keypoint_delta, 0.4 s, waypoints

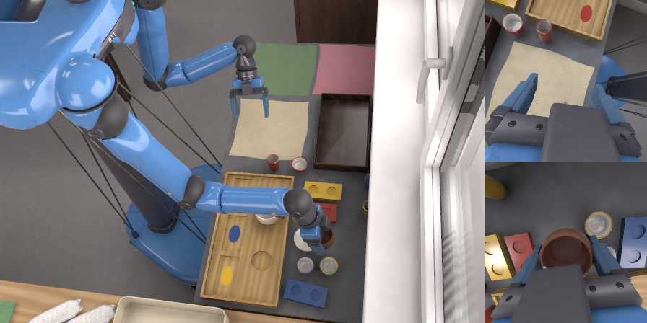R 28 1400 590, 26 97 -5, -16 0 -99, 77. L -170 1355 1026, -2 82 -58, -100 0 4, 94. Base. Camera 1479, -12 84 52, 99 14 0

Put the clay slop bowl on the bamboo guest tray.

R349501467499501496500501505 L500500500 B500500500
